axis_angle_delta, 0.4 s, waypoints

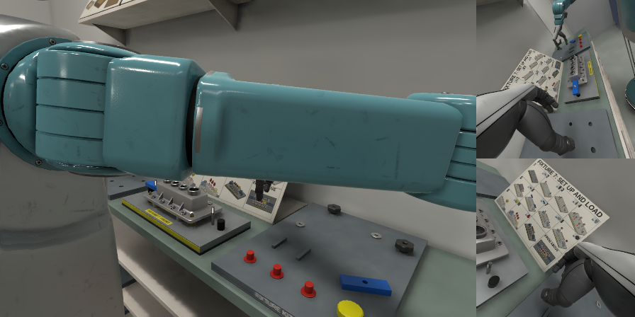R 464 -213 126, 0 9 -100, 99 13 1, 23, tips 15 20 124, 15 73 125, 6 43 74. L 476 348 205, 0 0 -100, -40 92 0, 65, tips 15 -7 125, 21 -87 125, 4 -87 125. Base. Camera -76 -456 355, 84 49 -25, 51 -86 4

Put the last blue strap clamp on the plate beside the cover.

right position: -2.8 -14.3 -2.6; rotation: -0.32 -0.02 0.95 7.7; gripper: 2.3; thumb: 0.0 0.0 0.0; index: 0.0 0.0 0.0; middle: 0.0 0.0 0.0
left position: 0.0 0.0 0.1; rotation: 0.99 -0.15 0.04 0.1; gripper: 6.5; thumb: 0.0 0.0 0.0; index: 0.0 -0.1 0.0; middle: 0.0 0.0 0.0
base: 0.0 0.0 0.0
